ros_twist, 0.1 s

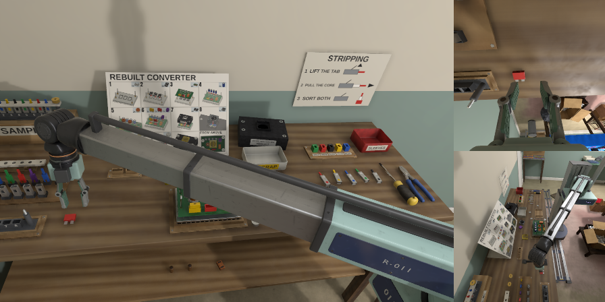R 865 -451 65, -2 22 -97, -100 -1 2, 41. Base. Camera 595 152 753, -18 -74 -64, -98 16 9

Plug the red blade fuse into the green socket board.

twist: {linear: {x: 0.012, y: -0.001, z: -0.016}, angular: {x: 0.05, y: -0.01, z: 0.00}}
gripper: {position: 0.041}
cmd_vel: {linear: {x: 0.000, y: 0.000}, angular: {z: 0.00}}
